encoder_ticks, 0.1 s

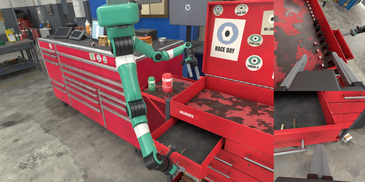R joints 79 24 40 -136 81 -119, 222 -463 51, 63 32 -71, 45 -89 0, 0. L joints 5 46 60 -129 105 134, 470 60 304, -2 -76 -65, -81 -38 45, 70. Torso joints 485. Base. Camera -1 -1096 827, 5 89 -45, 99 -10 -8
2943,2317,2500,497,2974,692,0,2109,2567,2727,580,3240,3577,70,485,0,0,2048

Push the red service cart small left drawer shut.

2904,2276,2571,507,2971,738,0,2109,2568,2726,579,3240,3577,70,485,0,0,2048
